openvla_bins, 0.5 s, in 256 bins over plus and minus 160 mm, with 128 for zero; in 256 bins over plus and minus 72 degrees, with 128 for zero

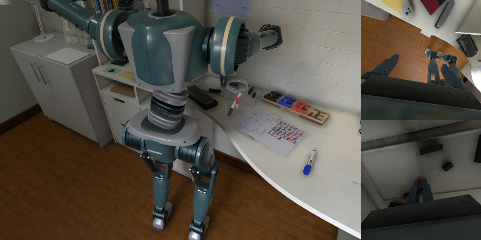R 250 -208 1369, 6 77 63, 87 27 -41, 10. L -247 -427 1185, 5 78 63, 92 20 -33, 110. Base. Camera 756, -5 -78 -63

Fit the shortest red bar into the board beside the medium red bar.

177 130 91 126 111 114 1 128 128 128 128 128 128 255 128 128 128
